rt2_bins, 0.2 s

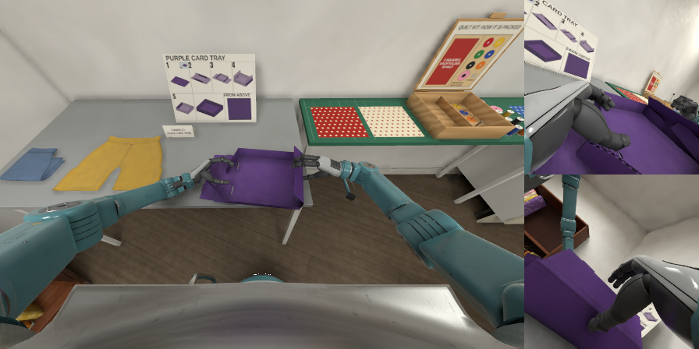R 500 -137 87, 18 82 -54, 6 54 84, 72, tips 15 -5 124, 21 84 126, 4 81 125. L 518 131 47, -8 -96 -28, -97 13 -18, 62, tips 16 -9 124, 21 -85 126, 7 -87 125. Base. Head 0 55. Camera 123 -1 600, 57 0 -82, 0 -100 0

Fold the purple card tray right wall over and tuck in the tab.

0 127 125 127 136 123 119 84 128 127 129 128 122 128 128 128 128 128 128 128 128 128 128 91 128 128 128 128 128 128 128 128 128 128 128 128 128 128
